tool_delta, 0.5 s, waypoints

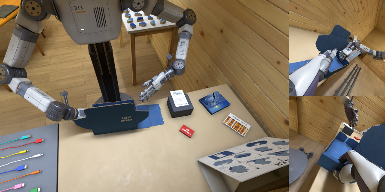R -271 811 453, 3 99 17, 98 -6 18, 3, tips 16 42 122, 20 60 125, 5 60 125, -12 60 121, -28 61 109. L -7 681 607, -90 37 22, 21 -6 97, 30, tips 56 -104 75, 27 -143 97, 5 -154 102, -18 -144 99, -39 -120 89. Base. Camera 1646, 1 80 60, 100 -2 0

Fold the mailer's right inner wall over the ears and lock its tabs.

R495500500500500500497t502527485i500481492m500489495r500497499l501499499 L543480592471513509498t499500499i500500500m500500500r500499498l500498497 B500500500
